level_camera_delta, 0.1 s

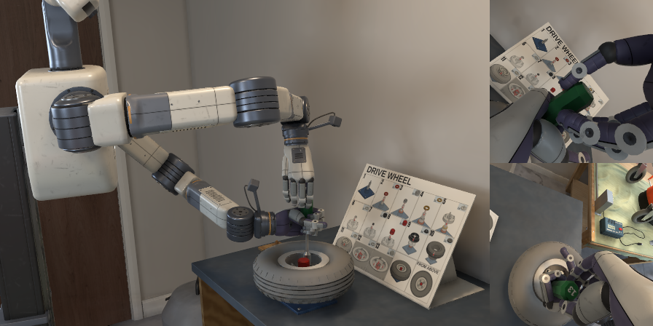R 125 454 1463, 0 94 34, 1 34 -94, 24, tips 15 30 124, 19 72 125, 4 65 125, -13 63 122, -28 64 109. L 179 505 1427, 85 4 -53, -53 -6 -85, 13, tips 15 -7 125, 20 -36 71, 5 -34 69, -10 -34 62, -23 -40 53. Base. Camera 1562, -1 24 97, 100 6 0

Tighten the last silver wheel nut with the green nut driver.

R500500500500500500485t501506498i500496499m501499500r500500500l500501500 L496500496500511500502t500500500i500499496m500497495r500497498l500500500 B500500500
